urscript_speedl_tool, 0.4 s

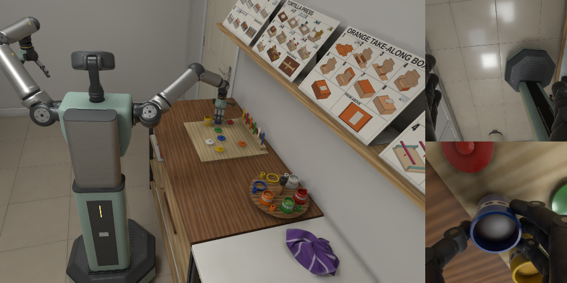R 167 1047 1763, 0 100 -2, -10 -2 -99, 49, tips 0 -34 145, 23 23 147, 0 32 147, -23 22 146. L -924 785 1586, 0 100 0, 99 0 15, 126, tips 0 76 145, 23 -74 147, 0 -74 147, -23 -74 147. Base. Camera 1104, 7 58 81, 99 -12 0

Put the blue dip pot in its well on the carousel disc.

speedl(in_tool([0.045, 0.102, -0.080, 0.00, 0.00, -0.09]), a=5) # right
rq_move(186) # right
set_thumb([0.000, 0.003, -0.002]) # right
set_index([0.000, -0.002, -0.002]) # right
set_middle([0.000, -0.003, -0.003]) # right
set_ring([0.000, 0.000, 0.000]) # right
speedl(in_tool([0.001, 0.001, 0.000, 0.00, 0.00, 0.00]), a=5) # left
rq_move(0) # left
set_thumb([0.000, 0.000, 0.000]) # left
set_index([0.000, 0.000, 0.000]) # left
set_middle([0.000, 0.000, 0.000]) # left
set_ring([0.000, 0.000, 0.000]) # left
set_base([0.000, 0.000, 0.000])
